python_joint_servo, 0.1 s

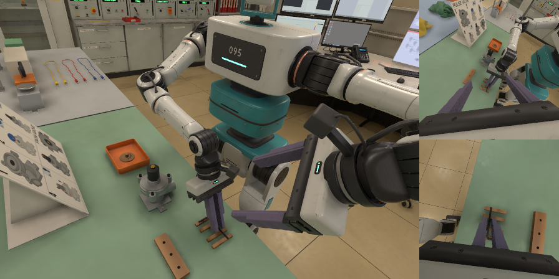R joints 67 -8 -94 77 -112 64 -1, 366 208 21, 1 34 -94, 100 -4 0, 14. L joints 105 75 -95 86 -43 91 -44, 429 319 311, -4 -70 -71, -84 -36 40, 100. Torso joints 399. Base. Camera 702 468 612, -59 -57 -57, -73 67 8
right.servo_j([1.164, -0.143, -1.644, 1.343, -1.957, 1.120, -0.009])
right.gripper.move(0.014)
left.servo_j([1.828, 1.315, -1.664, 1.502, -0.746, 1.593, -0.760])
left.gripper.move(0.100)
torso.move(0.399)
base.move(0.000, 0.000, 0.000)

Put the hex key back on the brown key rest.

right.servo_j([1.214, -0.095, -1.610, 1.439, -1.930, 1.170, 0.024])
